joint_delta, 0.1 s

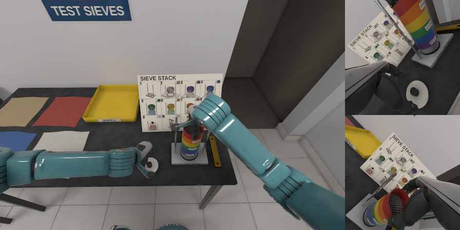R joints 37 14 -45 115 6 -103 46, 459 -79 999, 0 -3 -100, 100 1 0, 75, tips 16 3 124, 21 93 125, 4 93 125. L joints 55 39 -95 114 12 -66 80, 397 107 855, 0 0 -100, -97 24 0, 81, tips 15 1 124, 21 -96 126, 4 -94 125. Torso joints 394. Base. Head 0 48. Camera 120 0 1448, 67 0 -74, 0 -100 0

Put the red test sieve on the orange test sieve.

R500500500500500500500502t500499500i500502500m500502500 L494495499489493506502480t500488500i500510499m500512500 B500500500
